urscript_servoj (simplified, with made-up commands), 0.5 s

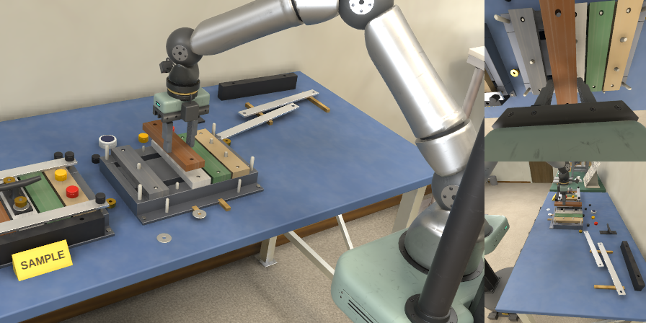R joints -20 39 20 85 -15 59 43, 527 322 899, 0 0 -100, 1 -100 0, 46. Torso joints 452. Base. Camera -492 926 1592, 68 -52 -52, -55 -83 11
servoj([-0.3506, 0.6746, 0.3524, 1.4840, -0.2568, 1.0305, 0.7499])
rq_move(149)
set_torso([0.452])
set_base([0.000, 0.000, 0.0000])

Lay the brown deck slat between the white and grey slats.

servoj([-0.4008, 0.7613, 0.3305, 1.4281, -0.2762, 0.9926, 0.7937])
rq_move(179)
